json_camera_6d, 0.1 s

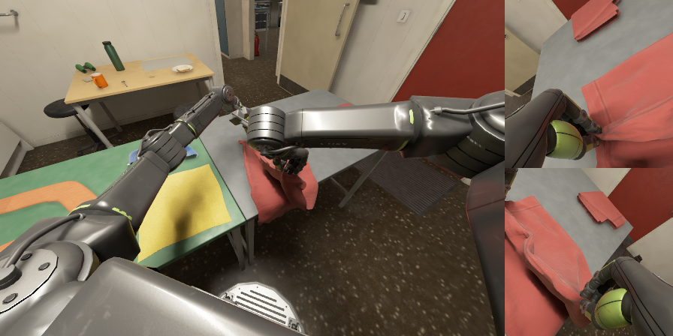R 86 0 496, 0 67 75, 69 -54 48, 0, tips 16 44 122, 21 57 125, 4 55 124, -13 52 122, -28 54 109. L -12 -163 765, 1 67 75, -78 47 -41, 0, tips 15 -39 125, 25 -50 126, 3 -50 125, -13 -47 122, -28 -48 109. Base. Head 18 48. Camera 1329, 0 -67 -74
{"right": {"position": [0.086, 0.000, 0.496], "rotation": [-0.720, -0.517, 0.463, 0.694, -0.537, 0.480], "gripper": 0.000, "thumb": [0.016, 0.044, 0.122], "index": [0.021, 0.057, 0.125], "middle": [0.004, 0.055, 0.124], "ring": [-0.013, 0.052, 0.122], "little": [-0.028, 0.054, 0.109]}, "left": {"position": [-0.012, -0.163, 0.765], "rotation": [0.622, 0.582, -0.523, -0.783, 0.467, -0.411], "gripper": 0.000, "thumb": [0.015, -0.039, 0.125], "index": [0.025, -0.050, 0.126], "middle": [0.003, -0.050, 0.125], "ring": [-0.013, -0.047, 0.122], "little": [-0.028, -0.048, 0.109]}, "base": [0.000, 0.000, 0.000], "head": [0.314, 0.836]}

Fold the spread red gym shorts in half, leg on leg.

{"right": {"position": [0.074, 0.015, 0.503], "rotation": [-0.732, -0.515, 0.446, 0.681, -0.546, 0.488], "gripper": 0.000, "thumb": [0.018, 0.060, 0.115], "index": [0.020, 0.046, 0.121], "middle": [0.004, 0.051, 0.122], "ring": [-0.013, 0.052, 0.122], "little": [-0.028, 0.054, 0.109]}, "left": {"position": [-0.016, -0.161, 0.767], "rotation": [0.623, 0.582, -0.523, -0.782, 0.467, -0.412], "gripper": 0.000, "thumb": [0.018, -0.065, 0.114], "index": [0.020, -0.037, 0.120], "middle": [0.005, -0.044, 0.122], "ring": [-0.013, -0.047, 0.122], "little": [-0.028, -0.048, 0.109]}, "base": [0.000, 0.000, 0.000], "head": [0.315, 0.836]}
